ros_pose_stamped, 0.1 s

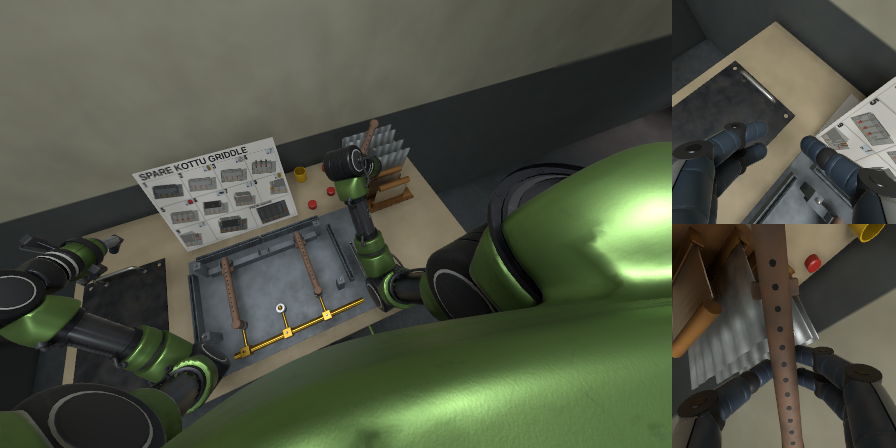R 561 -311 231, 76 -30 -57, 54 79 30, 14, tips 0 -16 144, 12 15 147, -12 15 146. L 482 415 256, 47 31 -83, 62 -78 6, 30, tips 0 24 145, 12 -23 147, -12 -23 147. Base. Camera 93 -24 770, 44 -19 -88, -39 -92 0
right_pose: {position: {x: 0.5605, y: -0.3113, z: 0.2311}, orientation: {x: 0.325, y: 0.825, z: -0.001, w: 0.462}}
right_gripper: {position: 0.0137}
right_thumb: {thumb_x: 0.0000, thumb_y: -0.0156, thumb_z: 0.1440}
right_index: {index_x: 0.0115, index_y: 0.0150, index_z: 0.1467}
right_middle: {middle_x: -0.0115, middle_y: 0.0154, middle_z: 0.1460}
left_pose: {position: {x: 0.4816, y: 0.4153, z: 0.2559}, orientation: {x: -0.901, y: -0.322, z: -0.283, w: 0.069}}
left_gripper: {position: 0.0295}
left_thumb: {thumb_x: 0.0000, thumb_y: 0.0238, thumb_z: 0.1451}
left_index: {index_x: 0.0115, index_y: -0.0231, index_z: 0.1468}
left_middle: {middle_x: -0.0115, middle_y: -0.0226, middle_z: 0.1467}
base: {forward: 0.0000, left: 0.0000, turn_left: 0.000}

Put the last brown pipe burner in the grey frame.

right_pose: {position: {x: 0.5582, y: -0.2835, z: 0.2259}, orientation: {x: 0.424, y: 0.734, z: 0.172, w: 0.502}}
right_gripper: {position: 0.0000}
right_thumb: {thumb_x: 0.0000, thumb_y: 0.0074, thumb_z: 0.1330}
right_index: {index_x: 0.0115, index_y: -0.0066, index_z: 0.1370}
right_middle: {middle_x: -0.0115, middle_y: -0.0032, middle_z: 0.1377}
left_pose: {position: {x: 0.4818, y: 0.4150, z: 0.2559}, orientation: {x: -0.901, y: -0.321, z: -0.283, w: 0.069}}
left_gripper: {position: 0.0296}
left_thumb: {thumb_x: 0.0000, thumb_y: 0.0246, thumb_z: 0.1451}
left_index: {index_x: 0.0115, index_y: -0.0232, index_z: 0.1467}
left_middle: {middle_x: -0.0115, middle_y: -0.0231, middle_z: 0.1467}
base: {forward: 0.0000, left: 0.0002, turn_left: 0.000}
